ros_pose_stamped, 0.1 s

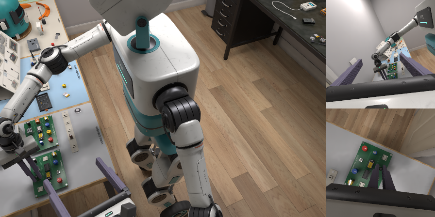R 548 52 824, -7 28 -96, 96 27 0, 11. L 368 291 1171, 29 -95 -7, -91 -26 -32, 128. Base. Camera 294 647 1814, -26 -57 -78, -92 40 2
right_pose: {position: {x: 0.5478, y: 0.0520, z: 0.8244}, orientation: {x: -0.598, y: -0.788, z: -0.089, w: 0.114}}
right_gripper: {position: 0.0112}
left_pose: {position: {x: 0.3679, y: 0.2912, z: 1.1713}, orientation: {x: 0.510, y: -0.524, z: 0.606, w: 0.313}}
left_gripper: {position: 0.1280}
base: {forward: 0.0000, left: 0.0000, turn_left: 0.000}

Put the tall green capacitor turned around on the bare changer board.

right_pose: {position: {x: 0.5478, y: 0.0520, z: 0.8224}, orientation: {x: -0.598, y: -0.788, z: -0.091, w: 0.115}}
right_gripper: {position: 0.0000}
left_pose: {position: {x: 0.3679, y: 0.2912, z: 1.1712}, orientation: {x: 0.511, y: -0.524, z: 0.606, w: 0.312}}
